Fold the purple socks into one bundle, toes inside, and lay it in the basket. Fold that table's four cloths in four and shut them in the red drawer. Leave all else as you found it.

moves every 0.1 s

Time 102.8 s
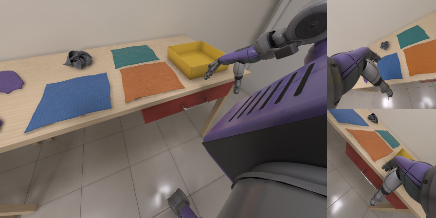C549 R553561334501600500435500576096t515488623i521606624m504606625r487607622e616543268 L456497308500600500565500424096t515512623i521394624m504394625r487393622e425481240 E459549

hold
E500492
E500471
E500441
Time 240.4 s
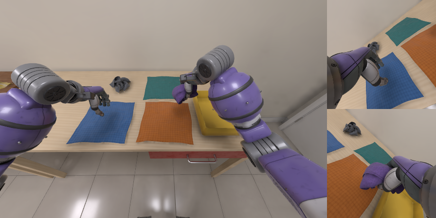C548 R527583345500600499482501598015t515534623i521564625m504564624r488561622e573579279 L437585328501600500499500400040t515481624i521426626m504426626r487425622e393574255 E500548

R534500504500501500500
R534501504500502500500
R533501504
R532501503500501500500
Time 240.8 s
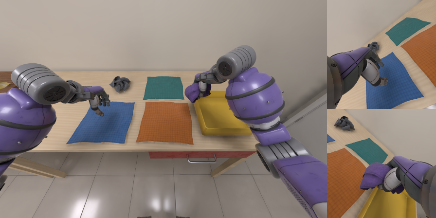C548 R540583347500600499484501599015t515534623i521564625m504564624r488561622e582578275 L437585328501600500499500400040t515481624i521426626m504426626r487425622e392574255 E500548

R531502503500502500500
R531502504
R531502504501501500500
R530503503501502500500
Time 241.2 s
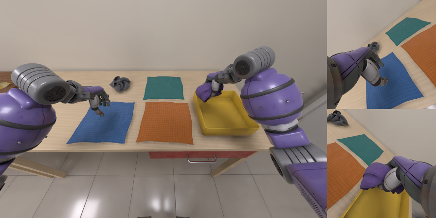C548 R555584348500600500485500599015t515534623i521564625m504564624r488561622e588577270 L437585328501600500499500400040t515481624i521426626m504426626r487425622e392574255 E500548

R530504503
R530505503500502500500
R531510503500502500500
R531516503500503500500
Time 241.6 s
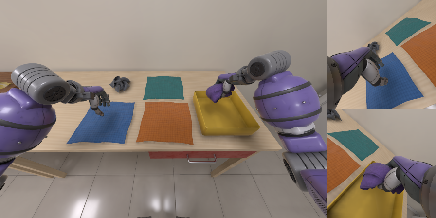C548 R566586349500600500488500599015t515534623i521564625m504564624r488561622e594576266 L437585328501600500499500400040t515481624i521426626m504426626r487425622e392574255 E500548

R526521502500503500500
R520524502500503499500
R512526501
R506527500
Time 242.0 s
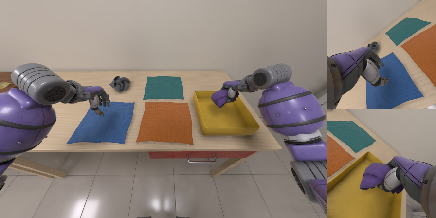C548 R577597350500600500492500600015t515534623i521564625m504564624r488561622e596578260 L437585328501600500499500400040t515481624i521426626m504426626r487425622e392574255 E500548

R503531500
R502531501
R501528500
R500521500
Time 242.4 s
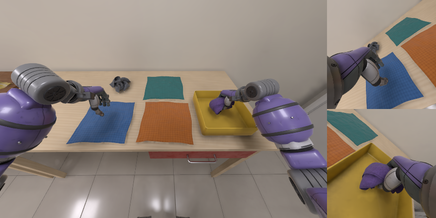C548 R578608350500600500492500600015t515534623i521564625m504564624r488561622e594582256 L437585328501600500499500400040t515481624i521426626m504426626r487425622e392574255 E500548

R500511500
hold
R500500500
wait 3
R500502500
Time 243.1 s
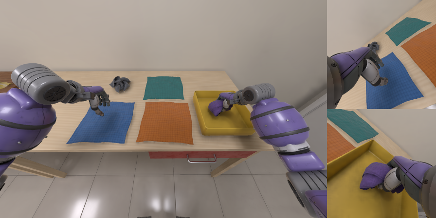C548 R578612350500600500492500600015t515534623i521564625m504564624r488561622e594583256 L437585328501600500499500400040t515481624i521426626m504426626r487425622e393574255 E500548

R500503499
R500505499
R500505499
R500505499
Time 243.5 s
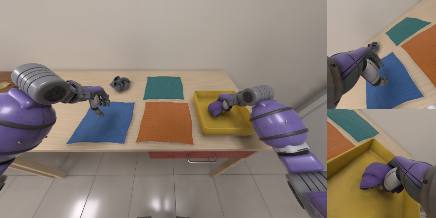C548 R578614349500600500492500600015t515534623i521564625m504564624r488561622e594584255 L437585328501600500499500400040t515481624i521426626m504426626r487425622e393574255 E500548

R500505499
R500506499
R500506499
R500506499
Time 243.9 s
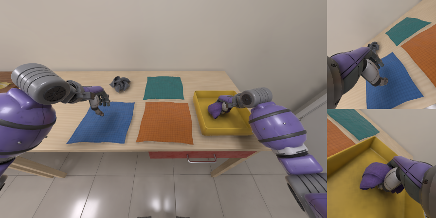C548 R578617349500600500492500600015t515534623i521564625m504564624r488561622e593585254 L437585328501600500499500400040t515481624i521426626m504426626r487425622e392574255 E500548

R500505499
R500505499
R500504499
R500500500
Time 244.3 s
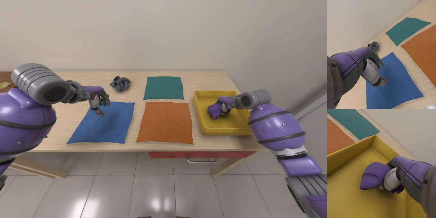C548 R578618349500600500492500600015t515534623i521563625m504564624r488561622e593585253 L437585329501600501499501400040t515481624i521426626m504426626r487425622e393574255 E500548

hold
hold
R500500500
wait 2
Rt501506498i500496499
Rt501501500i500499500m500501501r500502500
Rt500495501i500502501m500503501r500506500
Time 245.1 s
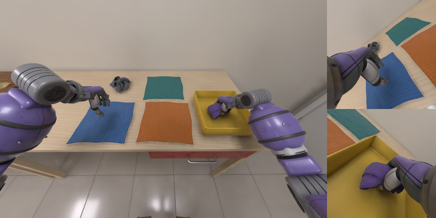C548 R578617349500600500492500600015t515534623i521564625m504564624r488561622e593585254 L437585328501600500499500400040t515481624i521426626m504426626r487425622e393574255 E500548

Rt500493501i500503501r500507500
Rt500495500i500503500m500502500
Rt500497500
Rt501496500i499505500m500503500r500503500
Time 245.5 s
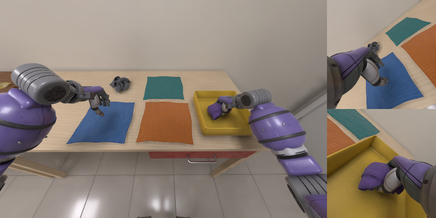C548 R578617349500600500492500600027t515525624i521567625m504567625r488568622e593585254 L437585328501600500499500400040t515481624i521426626m504426626r487425622e392574255 E500548

hold
Rt501497500i500504500
hold
Rt500498500i500505500m500503500r500503500
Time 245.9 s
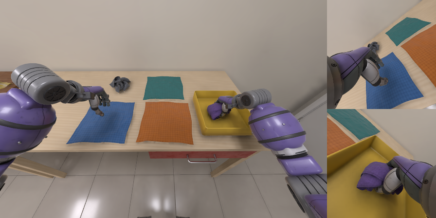C548 R578617349500600500492500600034t515521625i521571625m504570625r488570622e593585254 L437585328501600500499500400040t515481624i521426626m504426626r487425622e392574255 E500548

Rt500499500i500505500
Rt500497500i500507500m500505500r500505500
Ri500506500
hold
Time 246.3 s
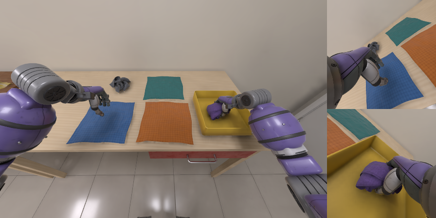C548 R578617349500600500492500600043t515519625i521578625m504575625r487575622e593585254 L437585328501600500499500400040t515481624i521426626m504426626r487425622e392574255 E500548

hold
Rt500497500i500503501m500503500r500503500
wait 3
Rt500497500i500503500m500503500r500503500
hold
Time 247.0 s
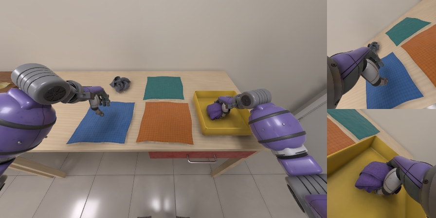C548 R578617349500600500492500600051t515515625i521582626m504579625r487579622e593585254 L437585328501600500499500400040t515481624i521426626m504426626r487425622e392574255 E500548

Ri500502499
hold
Rt500496500i500503499m500503500r500504500
hold
hold
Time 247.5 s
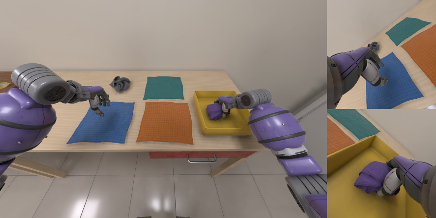C548 R578617349500600500492500600058t515511625i521585625m504583625r487584622e593585254 L437585328501600500499500400040t515481624i521426626m504426626r487425622e392574255 E500548

Rt500499500m500501500
Rt500497500i501503501m500504500r500503500
hold
Ri500503501
Ri500501500
Rt500497500i500503500m500503500r500503500
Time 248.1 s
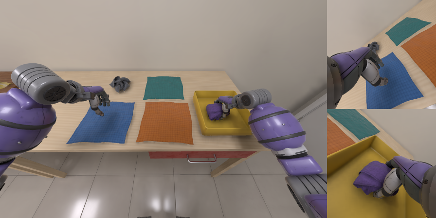C548 R578617349500600500492500600067t515507625i521590626m504587625r487588622e593585254 L437585328501600500499500400040t515481624i521426626m504426626r487425622e392574255 E500548

hold
Rt500495500i500506500m500505500r500505500
hold
Ri499504499
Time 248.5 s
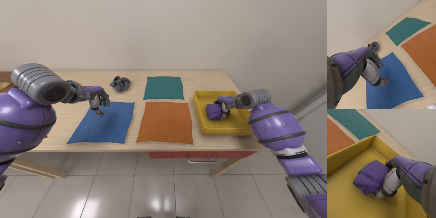C548 R578617349500600500492500600077t515502625i521595626m504592625r487593622e593585254 L437585328501600500499500400040t515481624i521426626m504426626r487425622e392574255 E500548

Ri499501499
Rt500496500i499503499m500503500r500503500
Ri500503500
Ri500500501
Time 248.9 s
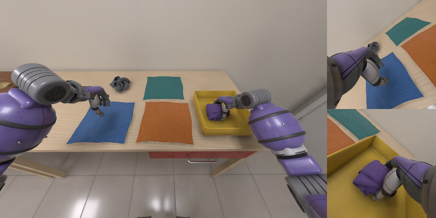C548 R578617349500600500492500600084t515498625i521599625m504595625r487596622e593585254 L437585328501600500499500400040t515481624i521426626m504426626r487425622e392574255 E500548

hold
Rt500497500i501500500m500503500r500503499
hold
Rt500496500i500505500m500505500r500505500
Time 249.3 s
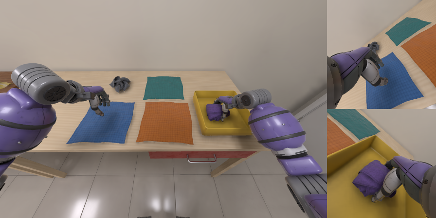C548 R578617349500600500492500600089t515495625i521598625m504598625r487599621e593585254 L437585328501600500499500400040t515481624i521426626m504426626r487425622e392574255 E500548

Ri500504500
hold
hold
Rt501497499i500502499m500503500r500503500
hold
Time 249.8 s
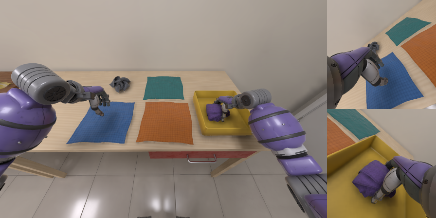C548 R578617349500600500492500600095t515492624i521602625m504602625r487603622e593585254 L437585328501600500499500400040t515481624i521426626m504426626r487425622e392574255 E500548

Ri500502500
Rt500499500
hold
hold
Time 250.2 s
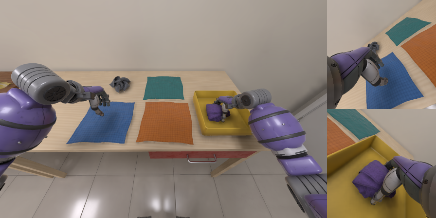C548 R578617349500600500492500600096t515490624i521604625m504604625r487604622e593585254 L437585328501600500499500400040t515481624i521426626m504426626r487425622e392574255 E500548

hold
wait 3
R500495500
R500484500
R500475500
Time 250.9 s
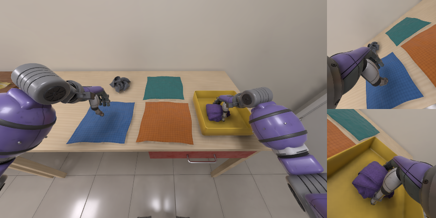C548 R578614349500600500492500600096t515490624i521604625m504604625r487604622e594584254 L437585328501600500499500400040t515481624i521426626m504426626r487425622e392574255 E500548

R500473500
R500472500
R500472500
R500471500
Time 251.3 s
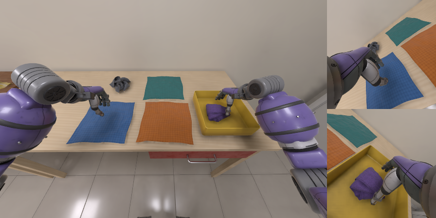C548 R578602349501600500492500600096t515490624i521604625m504604625r487604622e596580257 L437585328501600500499500400040t515481624i521426626m504426626r487425622e392574255 E500548

R500472500
R500472500
R500472500
R500478500
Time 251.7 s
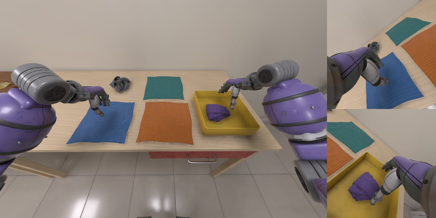C548 R578590349500600500492500600096t515490624i521604625m504604625r487604622e597576261 L437585328501600500499500400040t515481624i521426626m504426626r487425622e393574255 E500548

R500488500
hold
hold
R494501496500501501500t500501501i500498501m500499500r500499500 L503501499
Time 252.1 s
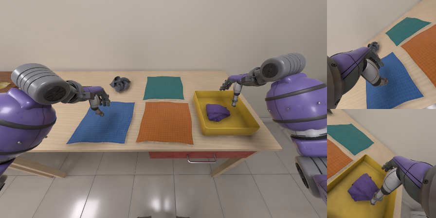C548 R578587349500600500492500600096t515490624i521604625m504604625r487604622e597575262 L437585328501600500499500400040t515481624i521426626m504426626r487425622e392574255 E500548

R487501492t500503501i500496501r500495500 L506502497i500501500m500501500r500501500
R480501487500502500500t500502501i500497501m500498500r500499500 L510503496500501500500t500499500
R475501484500503500500t500506501i500498500m500495500r500496500 L513504495t500498500i500502500m500502500r500502500
R474502482500503500500r500496500 L514505494500501500500t501495500i500503500
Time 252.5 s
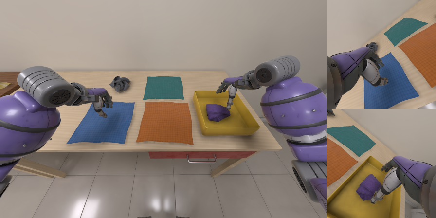C548 R571588345500600500495500600093t515493624i521599626m504602625r487602622e596578261 L441586327501600500498500400038t515480624i521427626m504427625r487426622e394575256 E500548

R474502482500502500500t500504500i500497499m500495500 L515507494t500499500i500501500r500502500
R474502482500502500500t500503500m500495500r500496500 L515508494500501500500t500498500i500502500m500502500
R476503483499503500500t500505500i500495500m500495500r500496500 L515508494i500501500
R477503483499503500500t500503500i500496500m500495500r500496500 L514508494500501500500t500496499i500503499
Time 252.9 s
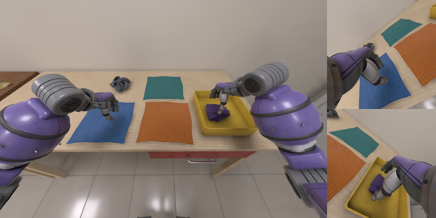C548 R559589336500600500499500600081t515499625i521595625m504595625r487595622e593582260 L448589324501600501497501400033t515477624i521430626m504429625r487428621e397578256 E500548

R477504483500502501500t500505500i500493500m500495500r500494500 L514509494t500499500i500501500m500501500r500501500
R477504483500502501500t500508500i500496500m500495500 L515510494500501500500t500498500i500502500m500501500
R478505483500503500500t500509500i500494500m500493500r500494500 L516510494499502500500t500500501i500500501m500501500r500502500
R479505483500503500500t500508500m500495500r500495500 L516511494t500498500i500501500m500502500
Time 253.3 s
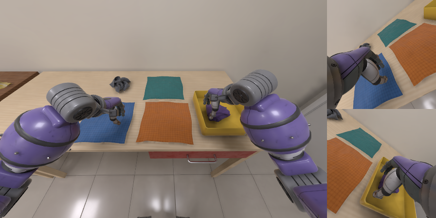C548 R550590330499600501503499600068t515506625i521589626m504589625r487590622e589585259 L453593322500600500495500400029t515475624i521431625m504430625r487429621e400581257 E500548

R479506483499503500500t500503500i500494500m500495500r500493500 L515511494500501500500t500493499i500504499m500503499
R480506483t500501500m500495500 L515511493t499500500i500501500m500501500r500501500
R480507483500501500500t500504500i500494500m500495500r500495500 L517511493t500502500i500499500
R480511481t500508500m500495500r500495500 L518513493
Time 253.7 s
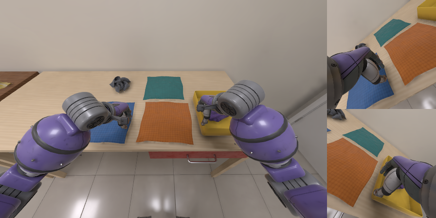C548 R540593322500600500507500600055t515512625i521582626m504581625r487582622e585589258 L461598319500600500494500400026t515473624i521433625m504432625r487431621e404585256 E500548

R479515480t500510500i500493500m500495500r500495500 L520514492
R480519480t500503500m500495500r500495500 L520515492
R482521481t499504500i500495500m500495500r500495500 L519516493
R487523485t499504500i500494500m500495500r500495500 L515518494
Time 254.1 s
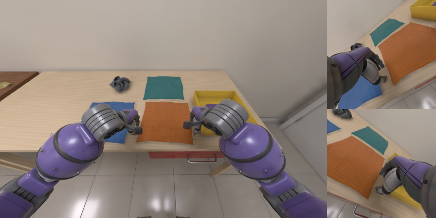C548 R531601314500600501507499600041t515519625i521575626m504575625r487575622e581594252 L469605315500600500494500400028t515475624i521432625m504432625r487431621e409590255 E500548

R490524490t500505500i500494500m500495500r500495500 L511519495
R495526495t500503499i500498500m500499500r500495500 L506519498
R498527498t501508498i500496499m500497499 L502519500
R500523500t500502500i500498500m500497500 L500516500
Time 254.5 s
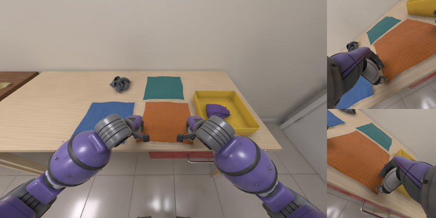C548 R529610311500600500507500600031t515524624i521570626m504571625r487570622e581597245 L472612314500600500494500400028t515475624i521432625m504432625r487431621e411592252 E500548

R500517500t500503500i500497500m500498500 L499512499
R500510500t500508498i500495499m500498499 L499507500
Rt500498500i500501500m500499500
Ri500502500
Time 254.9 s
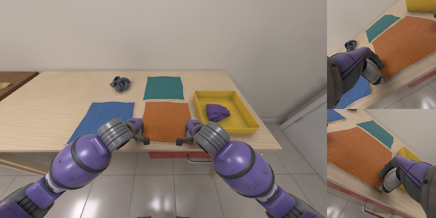C548 R529616311499600500507500600020t515531623i521565625m504568625r487569622e582597242 L472616314500600500494500400028t515475624i521432625m504432625r487431621e410593250 E500548

Rm500501501
hold
R500502500 L500502501
R500505500 L500505502
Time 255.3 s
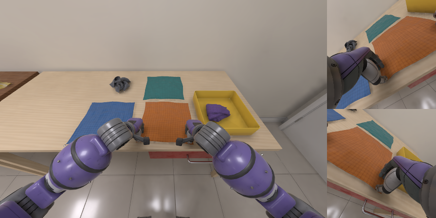C548 R529616311499600500507500600028t515525624i521568625m504568625r487569622e582597242 L472616314501600500494500400028t515475624i521432625m504432625r487431621e410593250 E500548

R501506499 L501507502
R501505499 L501506503
R500503500 L500503502
hold
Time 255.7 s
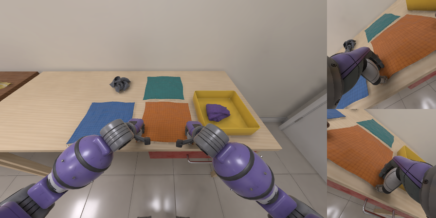C548 R529619311499600500507500600028t515525624i521568625m504569626r487569622e582597241 L472619315500600500494500400028t515475624i521432625m504432625r487431621e411593249 E500548

hold
R500500500 L500500500
hold
R500502500 L500502500
R500503500 L500503500
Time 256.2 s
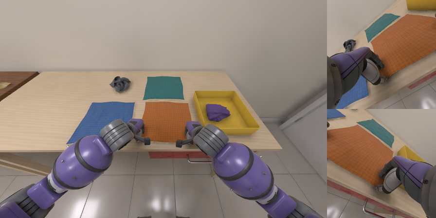C548 R529619311499600500507500600028t515525624i521568625m504569626r487569622e582597241 L472619315501600500494500400028t515475624i521432625m504432625r487431621e411593249 E500548

R500504500 L500503500
R500504500 L500504500
Lm500499500
R500504500
hold
Lt500499501
L500503500r500502500
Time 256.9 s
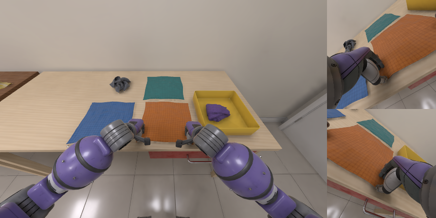C548 R529619311499600501507500600028t515525624i521568625m504568625r487569622e582597241 L472619315501600500494500400028t515475624i521432625m504432625r487431621e411593249 E500548

R500503500 Lt500495500i500503500m500501500r500506500
Lt501493498i500505499m500503499r500506500
Lt501494499m500503500r500505500
Rt500500501 Lt500498499i500502500
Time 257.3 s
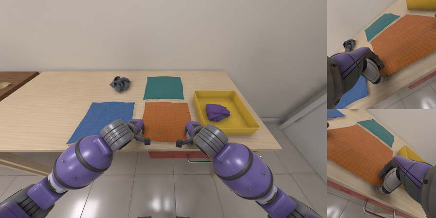C548 R529619311499600500507500600028t515525624i521568625m504568625r487569622e582597241 L472619315501600500494500400020t515470623i521435625m504434624r487437621e411593249 E500548

Lt500501500i500500501
Rt500502500i500499500m500498500r500498500
Rt500506499i500497500r500494500 Li500499500m500499500r500499500
R500503501t501511497i500495499m500496499r500494500 L500504501t500501501r500496500
R501503502t501515496i500493498m500496498 Lt500498500i500502500m500501500r500501500
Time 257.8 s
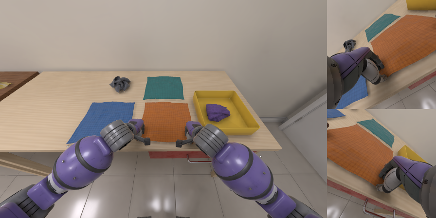C548 R529619311499600500507500600020t515530624i521565625m504566625r487564622e582597241 L472619316501600501494501400020t515471624i521436625m504435625r487437621e411593249 E500548

Rt501512497i500494499m500496499r500497500 Lt501494499i500504500m500502500r500503500
R500502501i500496499 L500503501t501489497i500507498m500503499
R500503502m500497500 L500503502t501487497i500507498m500504499r500503500
Rt500504499i500497500m500497500r500498500
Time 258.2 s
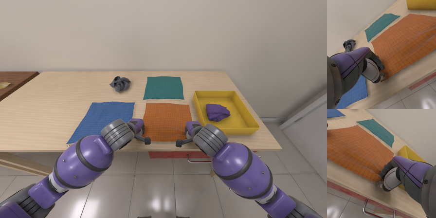C548 R529620312499600501506499600007t517539622i521560623m504563624r487561622e582597241 L472620316501600500494500400007t516462622i521442624m504438624r487440622e411593250 E500548

R500503501t500505499 L500503501i500504499m500502500r500502500
R500503501i500497500m500497500r500498500 L500503501t500498499m500501500r500502500
R500503502t499506498i500497499m500497500r500498500 L500503501t500501501i500501501m500500501r500502500
Rt499507498i500497499m500497500 L500503501t499508503i500497502m500500502r500498500
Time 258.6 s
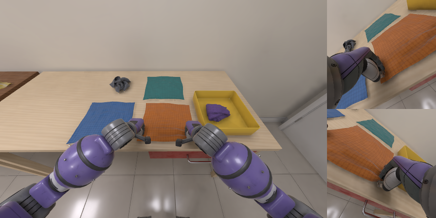C548 R529620312499600501506499600006t517539622i521558624m504561624r487559622e582597241 L472620317501600501494501400000t516458621i521445623m504442623r487443622e411593250 E500548

Ri500497499 Lt499506503i500495502m500497502r501500500
R501504502r500499500 L499503501t499505503i500496502m500498502r500499500
Ri500496499m500497499 Lt499503501m500498501r500503500
R501503502t499507498r500499500 L499504502t500498499i500501500m500501500r500504500
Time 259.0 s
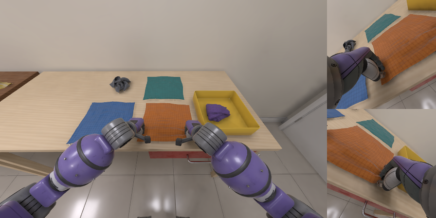C548 R529620313499600501506499600004t518540622i521558624m504560624r487557622e582597242 L472619317501600501494501400003t516461623i521443625m504442624r487442622e411593250 E500548

Lt500491497i500505498m500503499
R501503502r500499500 L499504502t500490497
Rm500498500 L500503501i500504499
R501504501i499496499
